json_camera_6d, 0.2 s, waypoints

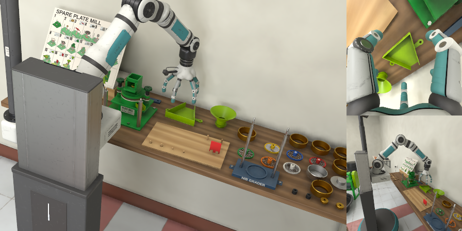R 37 -104 2022, -13 84 53, 46 -42 78, 146, tips 0 -81 147, 77 -25 146, 47 65 146, -48 65 147, -77 -25 147. Base. Camera 1119, 13 -84 -53
{"arm": {"position": [0.037, -0.104, 2.022], "rotation": [-0.877, -0.348, 0.330, 0.461, -0.422, 0.781], "gripper": 0.146, "thumb": [0.000, -0.081, 0.147], "index": [0.077, -0.025, 0.146], "middle": [0.047, 0.065, 0.146], "ring": [-0.048, 0.065, 0.147], "little": [-0.077, -0.025, 0.147]}, "base": [0.000, 0.000, 0.000]}

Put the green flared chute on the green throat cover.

{"arm": {"position": [0.048, -0.098, 2.036], "rotation": [-0.892, -0.333, 0.307, 0.434, -0.436, 0.788], "gripper": 0.145, "thumb": [0.000, -0.081, 0.147], "index": [0.077, -0.025, 0.146], "middle": [0.047, 0.066, 0.147], "ring": [-0.048, 0.065, 0.147], "little": [-0.077, -0.025, 0.147]}, "base": [0.000, 0.000, 0.000]}
